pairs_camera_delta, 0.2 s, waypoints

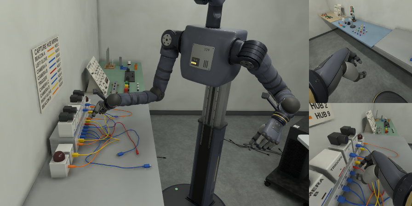R -358 67 1427, -65 70 30, -8 -45 89, 11, tips 15 29 124, 16 65 125, 6 44 74, -10 40 66, -21 39 60. L 396 171 1001, -53 69 50, 36 -35 86, 17, tips 15 -24 124, 15 -69 126, 6 -43 74, -9 -40 66, -21 -39 60. Base. Camera 776, 5 -92 -40

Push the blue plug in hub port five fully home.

R: position x=-1 y=+32 z=-2 rotation rx=-2.9 ry=-0.6 rz=-0.2 grip=+1 thumb thumb_x=+0 thumb_y=-1 thumb_z=+0 index index_x=+0 index_y=+0 index_z=+0 middle middle_x=+0 middle_y=+0 middle_z=+0 ring ring_x=+0 ring_y=+0 ring_z=+0 little little_x=+0 little_y=+0 little_z=+0 | L: position x=+0 y=-1 z=+1 grip=+1 thumb thumb_x=+0 thumb_y=+0 thumb_z=+0 index index_x=+0 index_y=+0 index_z=+0 middle middle_x=+0 middle_y=+0 middle_z=+0 ring ring_x=+0 ring_y=+0 ring_z=+0 little little_x=+0 little_y=+0 little_z=-1 | base forward=+0 left=+0 turn_left=+0.0
